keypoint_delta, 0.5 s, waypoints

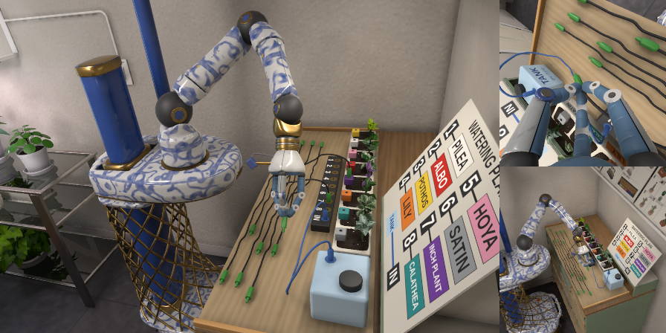R 28 545 715, -12 83 -54, 30 55 78, 2, tips 0 -11 146, 8 2 149, -7 2 149. Base. Camera 661, -6 50 87, 99 11 0

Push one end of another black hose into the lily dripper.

R500485492498518526494510521t500509495i483492490m517493489 B500500500
